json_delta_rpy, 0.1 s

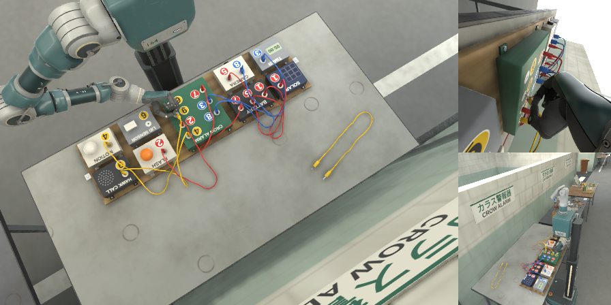R 164 -57 60, 87 15 -47, -18 98 -2, 0, tips 17 39 106, 19 51 108, 7 43 70, -10 40 62, -21 39 56. Base. Camera 630 -91 1187, -20 12 -97, 50 86 0

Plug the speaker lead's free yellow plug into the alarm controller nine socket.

{"arm": {"position": {"x": 0.0, "y": 1.7, "z": 1.6}, "rotation": {"roll": -0.1, "pitch": 3.7, "yaw": -0.8}, "grip": 0.03, "thumb": {"thumb_x": -0.4, "thumb_y": -5.1, "thumb_z": 0.9}, "index": {"index_x": -0.8, "index_y": 6.2, "index_z": 0.5}, "middle": {"middle_x": 0.1, "middle_y": 0.1, "middle_z": 2.7}, "ring": {"ring_x": 0.0, "ring_y": -0.1, "ring_z": 1.2}, "little": {"little_x": -0.1, "little_y": -0.8, "little_z": 1.6}}}
